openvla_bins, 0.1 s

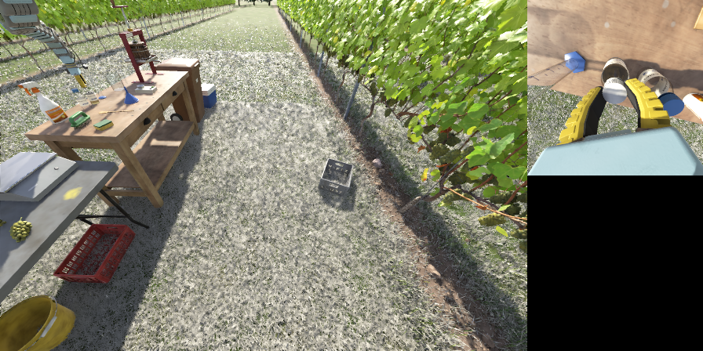R -1450 -727 1451, -2 70 71, 50 62 -60, 33. Base. Camera 1557, 2 -71 -70

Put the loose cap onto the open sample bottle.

128 128 128 128 128 128 53 128 128 128
